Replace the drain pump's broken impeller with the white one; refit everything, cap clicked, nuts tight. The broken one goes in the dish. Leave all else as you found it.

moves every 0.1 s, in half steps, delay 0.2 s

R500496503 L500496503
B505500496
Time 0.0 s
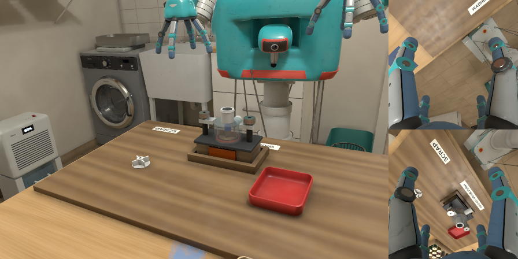C522 R490530461501600500594499465126t500427623i572500623m500572623r428500623e452465523 L580519428499600500406500535126t500573623i573500623m500427623r427500623e650478444

B518500488
R500500497 B533499475
L494504491 B543499467
R495502496 B546499465
B541498470
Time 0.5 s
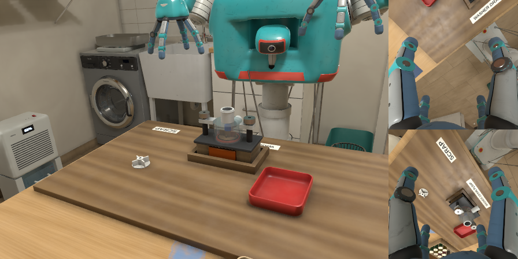C522 R481530454501600500591500460126t500427623i572500623m500572623r428500623e446465518 L568519416499600500408500540126t500573623i573500623m500427623r427500623e639478427

B528497484
R505494506
hold
hold
hold
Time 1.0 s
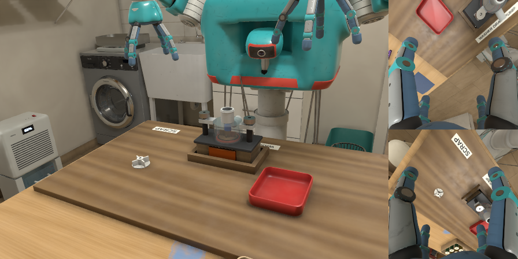C522 R472529449501600500589500454126t500427623i572500623m500572623r428500623e441465514 L556519405499600500411500546126t500573623i573500623m500427623r427500623e627478412

hold
R500498500
hold
hold
hold
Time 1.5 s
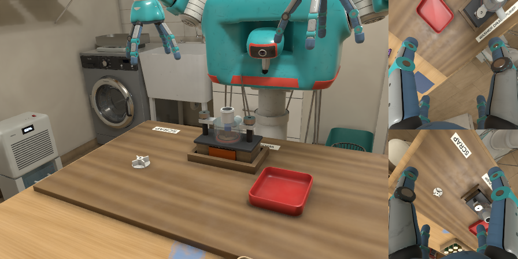C522 R472529448501600500589500454126t500427623i572500623m500572623r428500623e441465514 L556519405499600500411500546126t500573623i573500623m500427623r427500623e627478412

hold
R506500499t500505500i495500500m500495500r505500500 L503502502500512500500t500495500i495500500m500505500r505500500 B500500500
R510504497500498500500t500512500i488500500m500488500r512500500 L502508504500524500500t500488500i488500500m500512500r512500500
R512506494500496500500 L502510501500530500500t500488500i488500500m500512500r512500500
R512504494t500510499i490500499m500490499r510500499 L500512500500532500500t500490500i489500500m500511500r511500500
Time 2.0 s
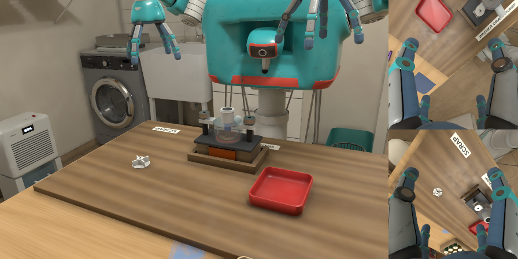C522 R472530448501600500589500455121t500432624i567500624m500567624r433500624e441465513 L556520405499600500415500553122t500568624i568500624m500432624r432500624e627479412

R511504496500498500500t500507499i490500499m500490499r510500499 L500514503500536500500t500493500i489500500m500511500r511500500
R514506495500496500500t500506500i489500500m500489500r511500500 L502514504500542500500t500495500i489500500m500511500r511500500
R518510493500494500500t500505500i488500500m500488500r512500500 L503516502500546500500t500495500i489500500m500511500r511500500
R521512488499494502500t500505500i487500500m500487500r513500500 L502518501500546500500t500495500i489500500m500511500r511500500
R522514487499494502500t500507500i488500500m500488500r512500500 L502520501500548500500t500493500i489500500m500511500r511500500
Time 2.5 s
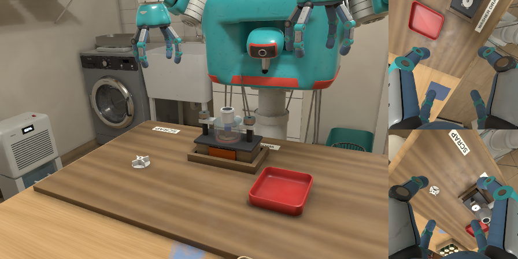C522 R476533446501600501591499458092t500445623i551500623m500551623r449500623e443466510 L556524405500600500440500580092t500555624i551500623m500449623r449500623e628483410

R524514488500494500500t500508500i488500500m500488500r512500500 L503518502500548500500t500492500i488500500m500512500r512500500
R525516486500494500500t500509500i488500500m500488500r512500500 L502518504500548500500t500491500i488500500m500512500r512500500
R525516486500494500500t500509500i488500500m500488500r512500500 L502518504500548500500t500491500i488500500m500512500r512500500e502510497
R525516486500494500500t500511500i488500500m500488500r512500500 L502518501500548500500t500490500i487500500m500513500r513500500
R525514486498492499500t500512500i489500500m500489500r511500500 L502518501500548500500t500488500i488500500m500512500r512500500
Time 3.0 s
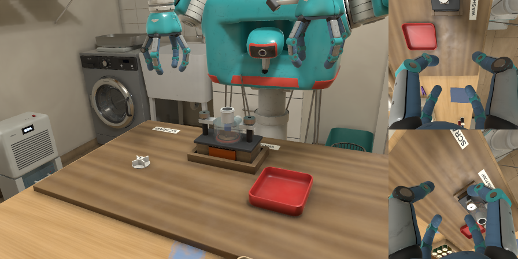C522 R482538442500600501593500463064t500457623i534500623m500534623r466500623e446468503 L557530406500600500482500598064t500544624i535500624m500465624r465500624e628487409

R526516485498492499500t500512500i495500500m500495500r505500500 L500518503502548501500t500487500i494500500m500506500r506500500
R528516486499492502500t500512500i495500500m500495500r505500500 L502518504502548501500t500487499i495500499m500505499r505500499
R528516486499492502500t500505499i493500498m500493498r507500498 L503518502500548500500t500495498i491500497m500509497r509500497
R525514486500494500500t500516493i473500487m500473487r527500487 L502516501500548500500t500483492i472500486m500528486r528500486
R524516488500494500500t500504499i498500499m500498499r502500499 L500516503500548500500t500497500i496500499m500504499r504500499
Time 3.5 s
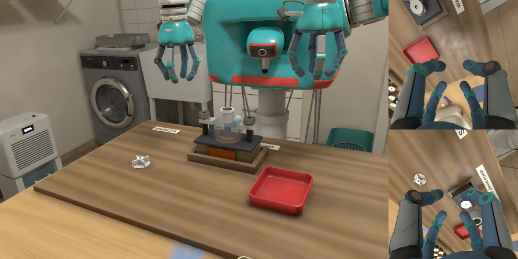C522 R489543437500600500596500470036t500473623i523500623m500523623r477500623e451470497 L557536406500600500527500596036t500526623i523500623m500477623r477500623e629492408

R524516488500494500500t500515494i482500490m500482490r518500490 L503518502500548500500t500484494i482500490m500518490r518500490
R524514488500494500500t500495504i513500506m500513506r487500506 L503518502500548500500t500504504i514500506m500486506r486500506
R524514488500494500500t500496503 L502518501500548500500
R522514487500494500500i514500506m500514506r486500506 L500518503500548500500e506508499
R522512487499494502500 L500518503500546500500i508500503r492500503
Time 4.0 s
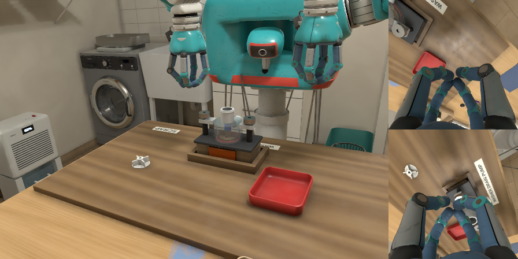C522 R496548434500600500597500476022t500480622i515500621m500515621r485500621e455474491 L557542406500600500567500574020t500519622i515500620m500485621r485500620e629496407

R519510492499494502500 L503516502500546500500
R512506494 L503516502502544501500
R510504497498498499500 L502514501502538501500
R510504497498498499500 L500510503500530500500
R511504496500498500500 L500508503500526500500
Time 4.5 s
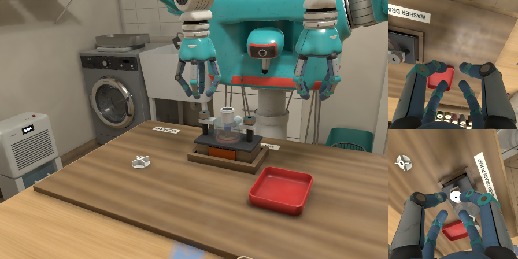C522 R500551431500600500598500480032t500477623i522500623m500522623r478500623e459476487 L557547406500600501591500541031t500522623i522500623m500478623r478500623e630499407

R511504496500498500500 L502508504500524500500
R507500498500498500500 L502504501500514500500
R502498501
hold
hold
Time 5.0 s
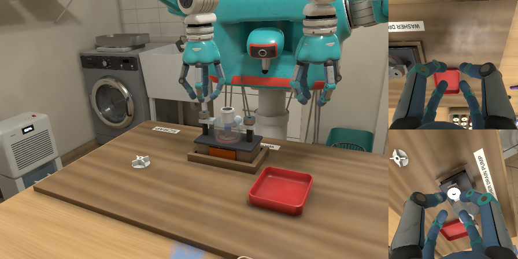C522 R502552430500600500598500482032t500477623i522500623m500522623r478500623e460477486 L557549406500600501597500526031t500522623i522500623m500478623r478500623e630501406

hold
hold
hold
R500494503 L502494504
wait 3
R503514502
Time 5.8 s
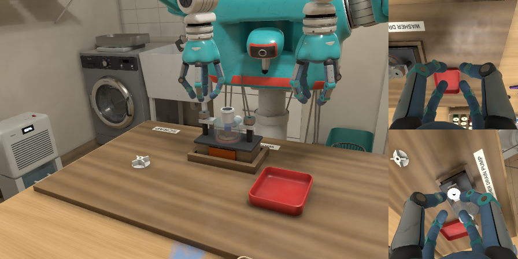C522 R502552430500600500598500482032t500477623i522500623m500522623r478500623e460477486 L557548406500600501597500526031t500522623i522500623m500478623r478500623e630500407

R503532502
R503540502
R502538501
R500530503
R500522503
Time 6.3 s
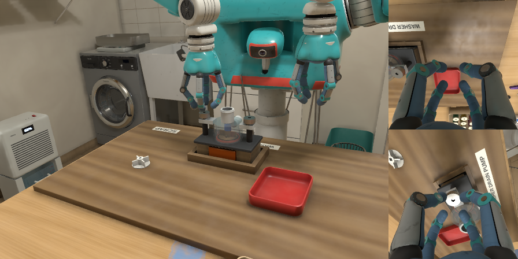C522 R502560430500600500598500481032t500477623i522500623m500522623r478500623e460481484 L557549406500600501597500526031t500522623i522500623m500478623r478500623e630500406

R500512503
hold
hold
R502496501
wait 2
Rt500505500i495500500m500495500r505500500
R500496500
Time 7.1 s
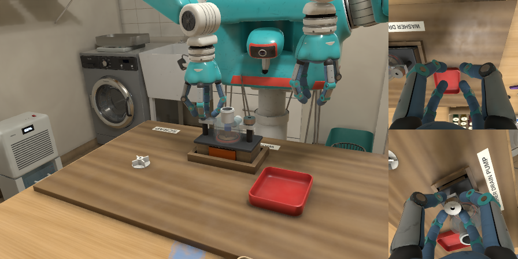C522 R502563430500600500598500481032t500477623i522500623m500522623r478500623e460482483 L557549406500600501597500526031t500522623i522500623m500478623r478500623e630500407

hold
Rt500505500i495500500m500495500r505500500
R500498503500498500500t500505500i495500500m500495500r505500500
Rt500499500i499500500m500497500r501500500
Rt500508496i488500494m500488494r512500494
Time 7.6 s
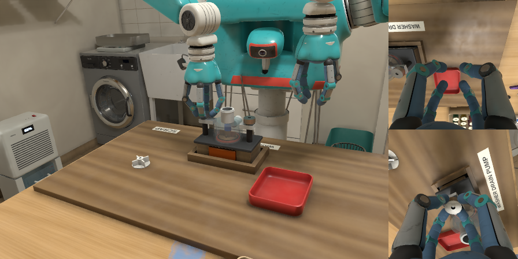C522 R502563430500600500598500482021t500483624i518500624m500517624r483500624e460482483 L557548406500600501597500526031t500522623i522500623m500478623r478500623e630500406

R502500501500496500500t500516490i477500485m500477485r523500485
R502498501502476501500t500522486i470500478m500470478r531500478
R502496501502452501500i471500480m500471480r529500480
R502496501500422500500
R502496501500400500500
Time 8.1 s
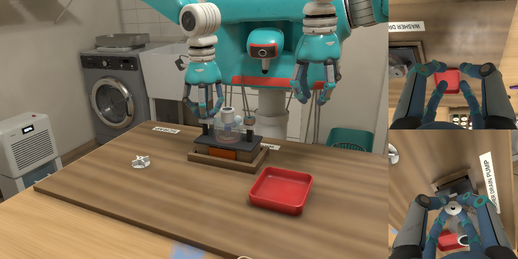C522 R502563430499600501600501501018t500484622i516500622m500515622r484500622e460484483 L557549406500600501597500526031t500522623i522500623m500478623r478500623e630500406

R502496501500392500500t500520488
R500496500500390500500
R500496500500388500500
R502496501502388501500
R502496501502386501500e496512499
